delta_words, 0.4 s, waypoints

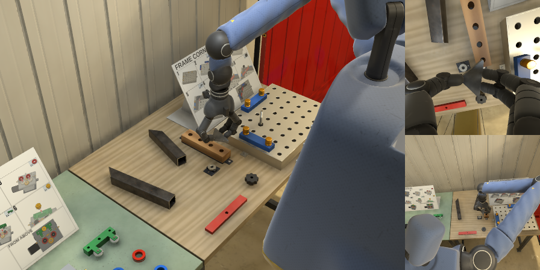R 53 1110 1372, -1 100 -1, 84 1 54, 33, tips 0 -29 158, 15 26 159, -15 26 160. Base. Camera 1238, 0 63 78, 100 0 0

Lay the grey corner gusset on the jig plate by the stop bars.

R right 99 up 22 away 119 cw 18 tipright 1 close 14t500508497i500494498m500493497 B500500500
